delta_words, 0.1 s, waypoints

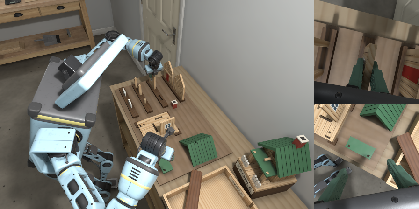R 24 833 480, 17 93 34, 90 0 -44, 80. L -38 966 1181, -13 94 32, 91 -1 41, 15. Base. Camera 1923, 0 73 68, 100 0 0

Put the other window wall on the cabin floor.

R tipaway 1 L right 0 tipaway 0 close 15 B500500500
